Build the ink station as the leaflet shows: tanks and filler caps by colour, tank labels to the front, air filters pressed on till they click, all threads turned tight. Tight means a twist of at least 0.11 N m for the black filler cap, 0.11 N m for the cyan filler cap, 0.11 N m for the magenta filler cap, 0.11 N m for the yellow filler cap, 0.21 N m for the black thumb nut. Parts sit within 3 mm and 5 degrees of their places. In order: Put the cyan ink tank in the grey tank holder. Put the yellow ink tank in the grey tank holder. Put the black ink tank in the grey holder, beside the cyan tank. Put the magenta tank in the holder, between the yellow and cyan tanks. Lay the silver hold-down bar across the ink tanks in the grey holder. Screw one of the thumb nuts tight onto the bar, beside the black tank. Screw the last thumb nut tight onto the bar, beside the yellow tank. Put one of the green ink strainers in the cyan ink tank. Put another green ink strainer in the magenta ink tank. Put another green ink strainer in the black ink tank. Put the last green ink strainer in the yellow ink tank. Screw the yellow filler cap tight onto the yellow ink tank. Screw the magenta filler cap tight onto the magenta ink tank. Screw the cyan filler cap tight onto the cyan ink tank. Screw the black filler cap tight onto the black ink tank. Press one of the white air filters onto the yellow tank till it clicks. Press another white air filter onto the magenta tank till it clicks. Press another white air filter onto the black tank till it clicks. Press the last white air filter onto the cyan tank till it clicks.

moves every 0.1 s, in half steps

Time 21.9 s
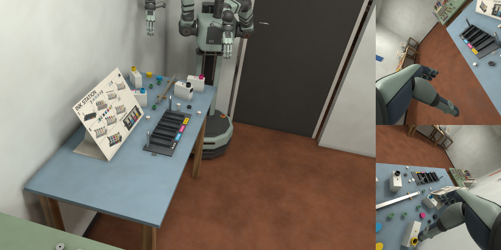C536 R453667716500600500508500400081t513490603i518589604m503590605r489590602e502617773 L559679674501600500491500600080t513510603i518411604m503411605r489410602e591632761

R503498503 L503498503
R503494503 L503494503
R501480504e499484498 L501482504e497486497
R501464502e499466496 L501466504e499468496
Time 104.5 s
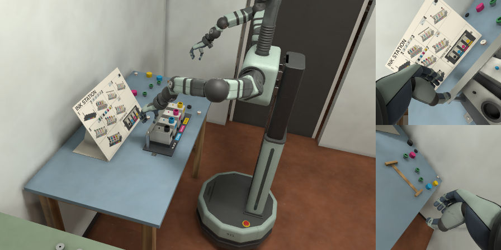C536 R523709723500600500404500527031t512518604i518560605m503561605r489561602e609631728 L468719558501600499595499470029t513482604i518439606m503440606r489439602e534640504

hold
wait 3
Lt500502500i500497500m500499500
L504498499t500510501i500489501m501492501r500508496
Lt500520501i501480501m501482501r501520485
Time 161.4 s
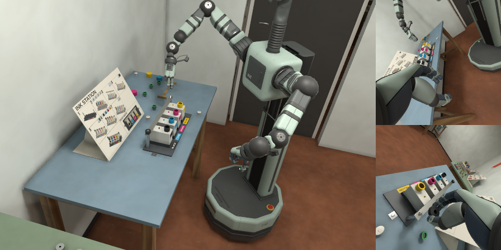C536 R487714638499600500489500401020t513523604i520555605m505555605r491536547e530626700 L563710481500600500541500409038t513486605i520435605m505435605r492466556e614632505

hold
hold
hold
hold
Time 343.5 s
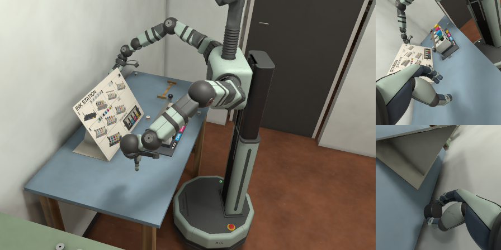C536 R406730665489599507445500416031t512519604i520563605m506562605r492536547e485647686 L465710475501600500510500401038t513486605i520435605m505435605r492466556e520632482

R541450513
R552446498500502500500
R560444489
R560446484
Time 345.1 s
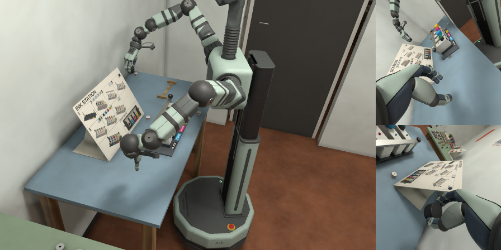C536 R432701654488599504466500406031t512519604i520563605m506562605r492536547e506623692 L465710475501600500510500401038t513486605i520435605m505435605r492466556e520632482

R557486424500436500500
R559494423500434500500
R555498429499438498500
R546500440497448499500
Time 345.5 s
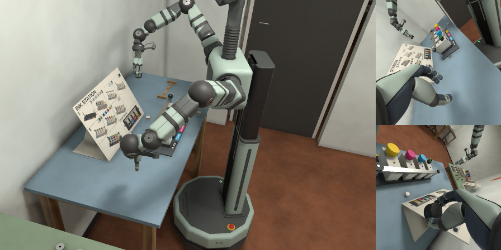C536 R442699639487599499509501400031t512519604i520563605m506562605r492536547e503618685 L465710475501600500510500401038t513486605i520435605m505435605r492466556e520632482

R534500458498464501500
R522500477500478500500
R512498491
R504498499
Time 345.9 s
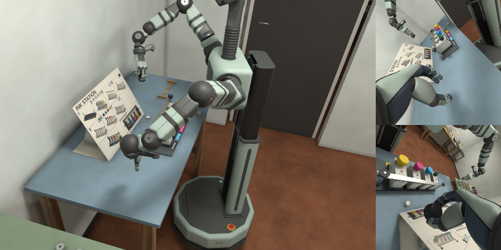C536 R448699630488599496533500406031t512519604i520563605m506562605r492536547e501617681 L465710475501600500510500401038t513486605i520435605m505435605r492466556e520632482

R503498501498500501500
hold
hold
B498505500
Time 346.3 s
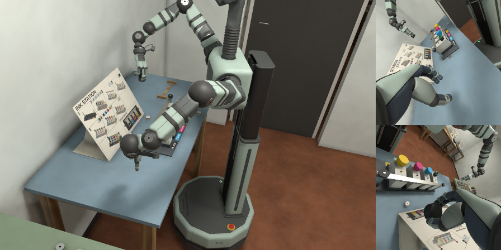C536 R448699630488599495534500406031t512519604i520563605m506562605r492536547e501617681 L465710475501600500510500401038t513486605i520435605m505435605r492466556e520632482

B493515500
B488526500
B484535500
B480543500
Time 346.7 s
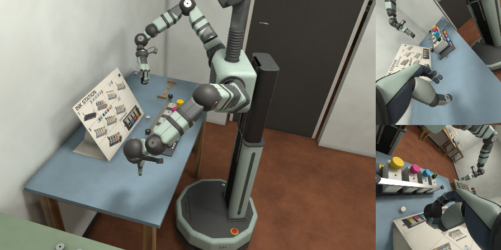C536 R454699621488599495533499406031t512519604i520563605m506562605r492536547e507617672 L470710466501600499510499401038t513486605i520435605m505435605r492466556e526631472

B477550500
R502500499 B475554499
B474558499
B473559500
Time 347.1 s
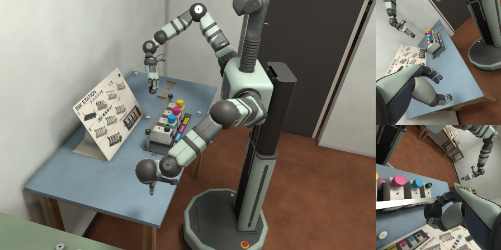C536 R467699598488599495533500406031t512519604i520563605m506562605r492536547e520617649 L484710443501600500510500400038t513486605i520435605m505435605r492466556e538632450

B474558500
B475556500
B477551500
B480544500
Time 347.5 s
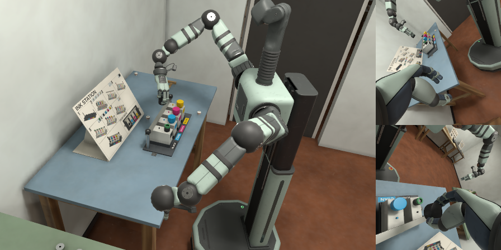C536 R480699576488599495533500406031t512519604i520563605m506562605r492536547e533617626 L496711422501600500510500400038t513486605i520435605m505435605r492466556e552632426

B483537500
B487528500
B492517500
B497507500
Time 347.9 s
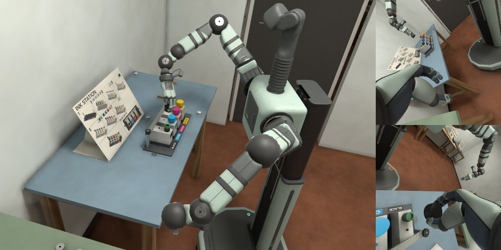C536 R488699562487599496533500406031t512519604i520563605m506562605r492536547e540617614 L505711407501600500510500400038t513486605i520435605m505435605r492466556e559631414

hold
hold
hold
hold
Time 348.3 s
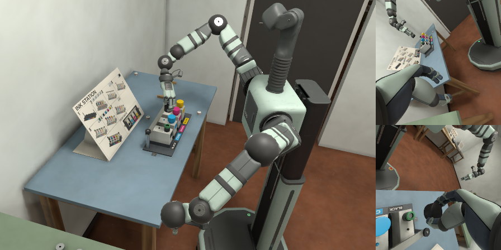C536 R487699563488599495533499406031t512519604i520563605m506562605r492536547e540617613 L504710408501600499510499400038t513486605i520435605m505435605r492466556e559632414

Rt503518495m499491498
hold
hold
hold
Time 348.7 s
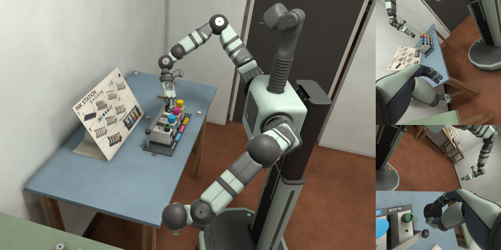C536 R488699562488599495533500406031t514518604i520563605m505562605r492536547e540617613 L504710407501600500510500400038t513486605i520435605m505435605r492466556e559632414

R498508507
R495520508t500518495i500491498m500492498
R496540506
R497558503502500499500t500517496
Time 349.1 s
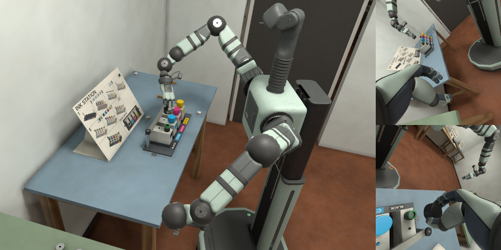C536 R487702563488599495533500406031t513519604i520563605m505562605r492536547e538619613 L504710407501600500510500400038t513486605i520435605m505435605r492466556e559632414

R501566502
R501562504
R503544503
R503526501
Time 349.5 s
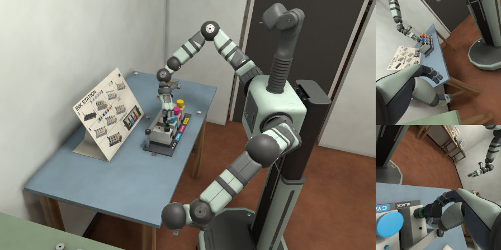C536 R486717563488599496533501406031t512518604i521562605m505562605r492536547e532625611 L504710407501600500510500400038t513486605i520435605m505435605r492466556e559632414

R504512501
hold
Rt501516496i499492499m500493498
hold
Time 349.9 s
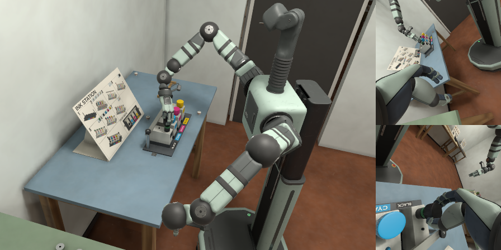C536 R487719563488599496533501406031t512518604i521562605m505562605r492536547e531625611 L504710407501600500510500400038t513486605i520435605m505435605r492466556e559632414

hold
R501504502
R501510502
R502518499
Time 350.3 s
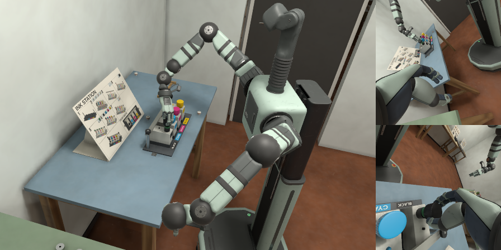C536 R486720563488599496533501406031t512518604i521563605m505562605r492536547e531626611 L504710407501600500510500400038t513486605i520435605m505435605r492466556e559632414

R502522499
R503522501
R503518501498500501500
R503512501
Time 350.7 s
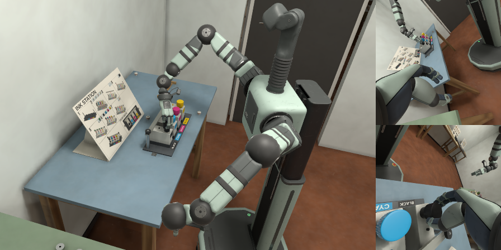C536 R486724563488599496533501406031t512518604i521563605m505562605r492536547e528629611 L504710407501600500510500400038t513486605i520435605m505435605r492466556e559632414

hold
hold
R503502501500522500500
R503502501500550500500
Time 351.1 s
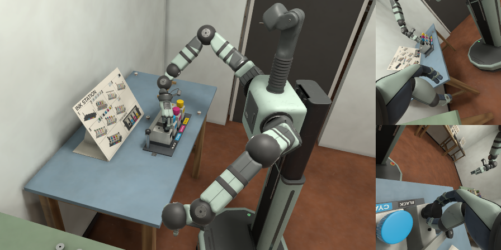C536 R486725563488599497527500404031t512518604i521563605m505562605r492536547e529629612 L504710407501600500510500400038t513486605i520435605m505435605r492466556e559632414

R503500501500578500500e534500545
R503502501500600500500t503516496i498492498
R503500501500610500500
R503500501500610500500
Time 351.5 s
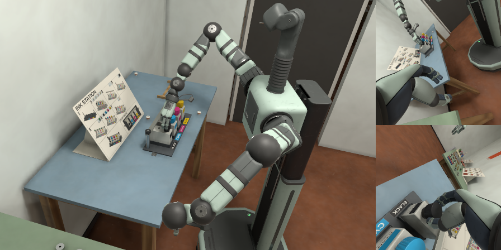C536 R487725563488599505459500409031t512518604i520563605m505562605r492536547e536628620 L505710407501600500510500400038t513486605i520435605m505435605r492466556e559632414

R502500499500600500500t503518495i499490498m500491497e488480468
R502500499500588500500t503520494i499489498m500490497e475478449
R502500499500582500500t502521494
R500500500500578500500
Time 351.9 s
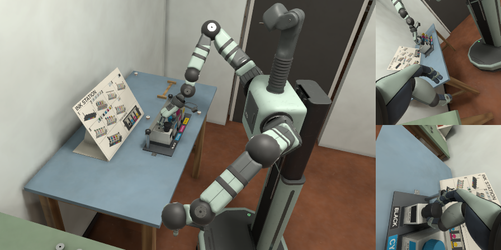C536 R487725563494599511410500457031t513519604i520563605m506562605r492536547e532622608 L504710407501600500510500400038t513486605i520435605m505435605r492466556e559632414

R500500500500578500500e464476377
R500500500500580500500t502520494
R501500502500586500500
R501500502500590500500t502518495i499490498m499491497
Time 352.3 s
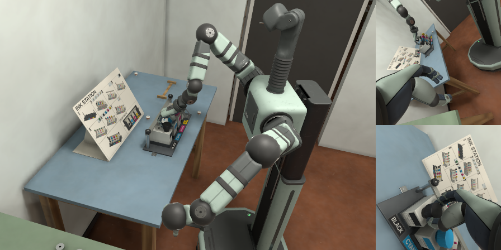C536 R487725562502599512401500517031t513519604i520563605m506562605r492536547e526619581 L504710407501600500510500400038t513486605i520435605m505435605r492466556e559632414

R499500503500598500500
R499500504500604500500t502514497i499493499m500493498
R501500504500590500500t501506499i500497500m500498500e482536456
R501500502500568500500t500501500i500501500m501500500
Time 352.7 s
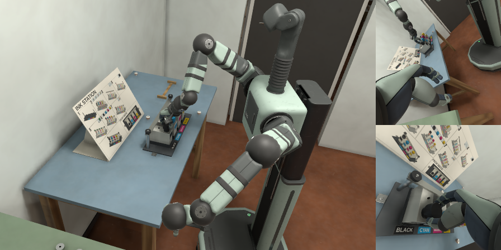C536 R487725562509599508437500578032t513518604i520563605m505562605r492536547e523624566 L504711407501600500510500400038t513486605i520435605m505435605r492466556e559631414

R501500504500536500500t500499500m500501500
Ri500501500m500501500
R503498503500482500500t501500500i500501500m500501500
R503498501498458501500t501498500i500503500m500503500
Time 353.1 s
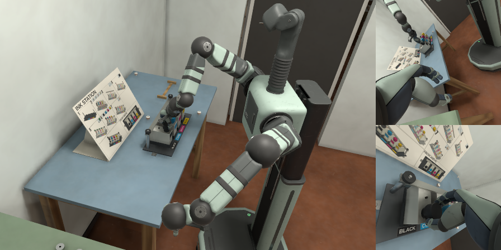C536 R487725562510599507445500584035t512516604i520564605m506563605r492536547e522625565 L504710407501600500510500400038t513486605i520435605m505435605r492466556e559631414

R503500503497432503500t500493500i500506500m500506500r500499502
R503500503495412504500t500493500i500506500m500506500r500499504
R503498503492404503500i500504500m500504500r500499504
R504500505491404503500t500498500i500501500r500499505
